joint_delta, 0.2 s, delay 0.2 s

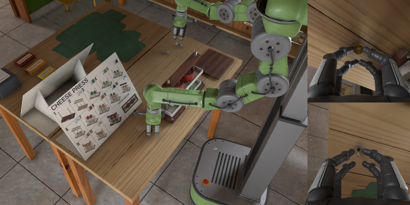R joints 26 13 39 33 31 -101 -87, 523 -418 75, 0 0 -100, -3 100 0, 17, tips 19 -17 147, 18 17 147, -18 16 147, -18 -16 147. L joints 6 -18 49 52 150 99 -111, 444 234 21, 0 0 -100, 26 -97 0, 19, tips 18 17 147, 18 -18 147, -18 -8 144, -18 8 144. Torso joints 828. Base. Camera 155 1017 1203, 22 -61 -76, -94 -35 0

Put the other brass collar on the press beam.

R500500500500500500500501t500500500i500501500m500500500r500500500 L488430634557417671428485t500492497i500512496m500501500r500499500 B500500500
